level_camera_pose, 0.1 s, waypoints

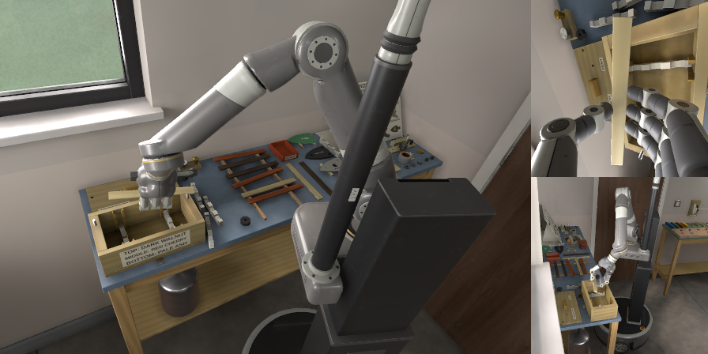R -256 690 729, -27 85 45, 22 51 -83, 18, tips 0 -22 175, 30 19 178, 0 19 178, -30 20 178. Base. Camera 866, 7 63 77, 99 -11 0
R436672432473585545522551417018t500500500i500500500m500500500r500500500 B500500500

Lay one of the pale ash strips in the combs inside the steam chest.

R431674430472584547529554421003t500506498i500495498m500496499r500496499 B500500501
